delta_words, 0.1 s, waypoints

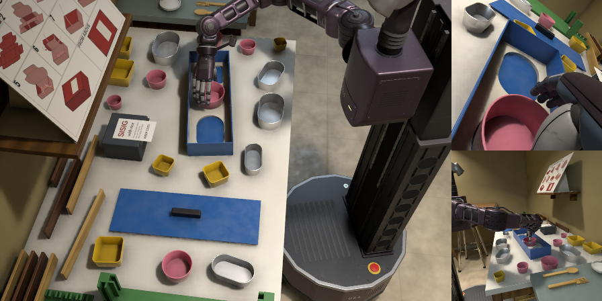R -45 1149 1115, 11 99 -12, -23 -10 -97, 81, tips 13 -17 99, 18 96 100, 3 96 101, -11 97 98, -24 94 82. Base. Camera 1196, 0 79 61, 100 0 0

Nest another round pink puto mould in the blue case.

R right 1 up 18 away 5t500500500i500501500m500499500r500500500l500500500 B500500500
